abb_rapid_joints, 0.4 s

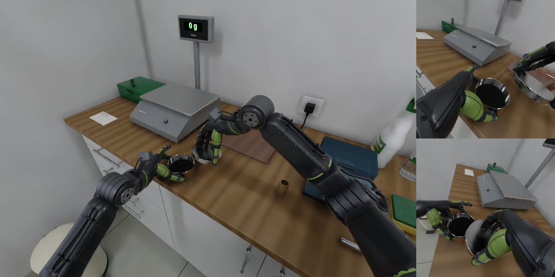R joints 57 32 -40 100 57 -79 36, 551 -93 92, -7 33 -94, 96 28 3, 90, tips 15 -7 125, 21 98 125, 4 98 125, -12 93 122, -27 93 108. L joints 29 18 -32 105 29 -56 67, 552 5 22, 16 -77 -61, -98 -17 -4, 96, tips 16 -4 126, 27 -143 97, 6 -98 125, -10 -40 58, -21 -40 52. Torso joints 405. Camera 109 -16 487, 78 -14 -61, -18 -98 0
T_ROB_R: MoveAbsJ [56.9,31.8,-40.4,99.6,57.4,-79.0,36.4], vmax, fine, tool0;
T_ROB_R: g_MoveTo 89.8;
T_ROB_R: Set_thumb [14.7,-6.8,124.6];
T_ROB_R: Set_index [21.3,97.8,125.2];
T_ROB_R: Set_middle [4.2,98.3,125.3];
T_ROB_R: Set_ring [-12.1,93.1,122.1];
T_ROB_R: Set_little [-27.3,93.3,107.7];
T_ROB_L: MoveAbsJ [28.9,18.3,-31.8,104.8,29.0,-55.6,67.3], vmax, fine, tool0;
T_ROB_L: g_MoveTo 96.0;
T_ROB_L: Set_thumb [15.8,-4.0,125.7];
T_ROB_L: Set_index [27.1,-143.0,97.0];
T_ROB_L: Set_middle [5.8,-97.5,125.0];
T_ROB_L: Set_ring [-9.6,-40.0,58.2];
T_ROB_L: Set_little [-21.4,-39.8,52.3];
Set_torso [404.5];

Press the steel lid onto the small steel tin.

T_ROB_R: MoveAbsJ [59.0,27.5,-40.8,93.8,56.6,-77.6,36.6], vmax, fine, tool0;
T_ROB_R: g_MoveTo 74.6;
T_ROB_R: Set_thumb [15.9,30.4,126.5];
T_ROB_R: Set_index [20.4,75.3,127.0];
T_ROB_R: Set_middle [4.8,87.6,125.3];
T_ROB_R: Set_ring [-11.2,88.6,122.4];
T_ROB_R: Set_little [-27.7,95.4,107.3];
T_ROB_L: MoveAbsJ [28.9,18.3,-31.8,104.8,29.1,-55.7,67.4], vmax, fine, tool0;
T_ROB_L: g_MoveTo 85.9;
T_ROB_L: Set_thumb [15.8,-34.3,123.3];
T_ROB_L: Set_index [27.0,-143.2,96.9];
T_ROB_L: Set_middle [5.9,-68.1,121.0];
T_ROB_L: Set_ring [-9.7,-40.1,58.2];
T_ROB_L: Set_little [-21.1,-39.8,52.1];
